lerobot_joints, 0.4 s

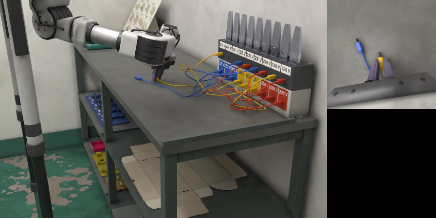R joints 54 80 -96 114 95 -69 -41, 666 126 16, -7 42 -91, 99 16 0, 13. Torso joints 620. Base. Camera 22 -1338 489, 39 85 -36, 91 -42 -1
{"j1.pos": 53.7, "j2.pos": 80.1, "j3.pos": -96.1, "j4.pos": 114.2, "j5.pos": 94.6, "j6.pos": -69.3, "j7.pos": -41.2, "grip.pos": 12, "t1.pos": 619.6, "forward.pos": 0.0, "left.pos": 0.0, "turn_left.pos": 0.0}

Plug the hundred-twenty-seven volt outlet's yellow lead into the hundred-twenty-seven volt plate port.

{"j1.pos": 58.7, "j2.pos": 85.5, "j3.pos": -89.0, "j4.pos": 118.8, "j5.pos": 98.0, "j6.pos": -70.8, "j7.pos": -28.2, "grip.pos": 0, "t1.pos": 619.9, "forward.pos": 0.1, "left.pos": 0.0, "turn_left.pos": 0.0}
